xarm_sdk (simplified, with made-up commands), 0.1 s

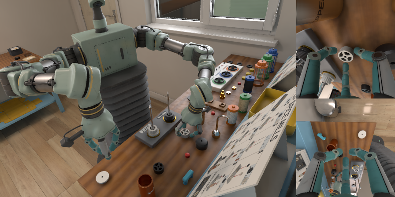R 596 -259 236, 1 0 -100, -97 25 0, 19, tips 0 -18 147, 15 9 146, -15 9 147. L 517 116 23, -25 -12 -96, 86 42 -28, 49, tips 0 32 147, 28 -17 147, -29 -16 147. Base. Camera 1023 -326 680, -73 39 -56, 54 84 -11
right.set_servo_cartesian([596.2, -259.2, 236.2, -179.7, 0.2, -104.2])
right.set_gripper_position(116)
right.move_thumb(0.0, -17.5, 146.5)
right.move_index(15.1, 9.5, 146.3)
right.move_middle(-15.2, 9.1, 146.7)
left.set_servo_cartesian([517.0, 115.9, 23.5, -163.9, 0.1, 115.9])
left.set_gripper_position(296)
left.move_thumb(0.0, 32.4, 146.5)
left.move_index(28.3, -16.6, 147.1)
left.move_middle(-28.6, -16.5, 146.7)
base.move(0.0, 0.0, 0.0)

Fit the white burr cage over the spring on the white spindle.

right.set_servo_cartesian([596.1, -259.4, 236.2, -179.7, 0.2, -104.2])
right.set_gripper_position(118)
right.move_thumb(0.0, -17.6, 146.5)
right.move_index(15.2, 9.6, 146.3)
right.move_middle(-15.4, 9.1, 146.7)
left.set_servo_cartesian([516.3, 115.9, 20.9, -163.9, 0.1, 115.9])
left.set_gripper_position(298)
left.move_thumb(0.0, 32.7, 146.7)
left.move_index(28.4, -16.8, 147.0)
left.move_middle(-28.6, -16.6, 146.6)
base.move(0.0, -0.1, 0.0)
